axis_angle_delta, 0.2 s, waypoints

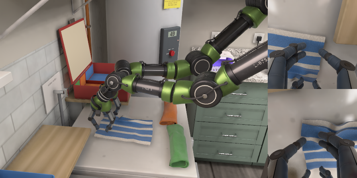R 736 -74 41, -1 0 -100, -100 1 1, 27, tips 0 -23 145, 12 22 146, -12 22 147. L 740 48 41, 0 0 -100, 100 -1 0, 28, tips 0 23 145, 12 -22 146, -12 -22 146. Base. Camera 501 888 628, 11 -90 -42, -99 -13 1

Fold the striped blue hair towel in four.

right position: 0.3 -0.2 -0.8; rotation: 0.10 -0.99 0.05 0.4; gripper: 2.8; thumb: 0.0 0.0 0.0; index: 0.0 0.0 0.0; middle: 0.0 0.0 0.0
left position: 0.4 -0.2 -0.7; rotation: 0.17 -0.99 0.00 0.4; thumb: 0.0 0.0 0.0; index: 0.0 0.0 0.0; middle: 0.0 0.0 0.0
base: 0.0 0.0 0.0
